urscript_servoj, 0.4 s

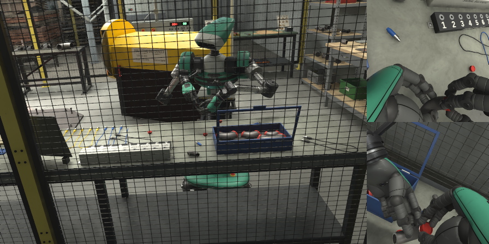R joints 49 26 -28 119 42 -83 36, 521 -39 186, 12 35 -93, 93 29 23, 10, tips 14 35 123, 24 56 125, 4 62 125, -10 43 56, -22 42 51. L joints 71 37 -58 93 96 -66 79, 521 -17 158, -41 -84 -36, -75 9 65, 14, tips 14 -34 123, 24 -63 126, 6 -64 126, -10 -43 56, -22 -42 51. Torso joints 241. Base. Camera 2191 346 809, -88 -25 -40, -25 97 -6
servoj([0.8483, 0.4590, -0.4966, 2.0755, 0.7270, -1.4544, 0.6216]) # right
rq_move(229) # right
set_thumb([0.014, 0.035, 0.123]) # right
set_index([0.024, 0.056, 0.125]) # right
set_middle([0.004, 0.062, 0.125]) # right
set_ring([-0.010, 0.043, 0.056]) # right
set_little([-0.022, 0.042, 0.051]) # right
servoj([1.2378, 0.6503, -1.0152, 1.6181, 1.6679, -1.1432, 1.3781]) # left
rq_move(218) # left
set_thumb([0.014, -0.034, 0.123]) # left
set_index([0.024, -0.063, 0.126]) # left
set_middle([0.006, -0.064, 0.126]) # left
set_ring([-0.010, -0.043, 0.056]) # left
set_little([-0.022, -0.042, 0.051]) # left
set_torso([0.241])
set_base([0.000, 0.000, 0.0000])

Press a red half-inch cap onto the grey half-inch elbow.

servoj([0.8697, 0.4600, -0.4827, 2.0775, 0.7472, -1.4783, 0.6232]) # right
rq_move(254) # right
set_thumb([0.018, 0.063, 0.110]) # right
set_index([0.021, 0.042, 0.119]) # right
set_middle([0.005, 0.045, 0.117]) # right
set_ring([-0.010, 0.044, 0.055]) # right
set_little([-0.021, 0.041, 0.052]) # right
servoj([1.2355, 0.6525, -1.0153, 1.6173, 1.6667, -1.1424, 1.3757]) # left
rq_move(254) # left
set_thumb([0.018, -0.058, 0.114]) # left
set_index([0.022, -0.047, 0.120]) # left
set_middle([0.006, -0.049, 0.120]) # left
set_base([0.000, 0.000, -0.0004])
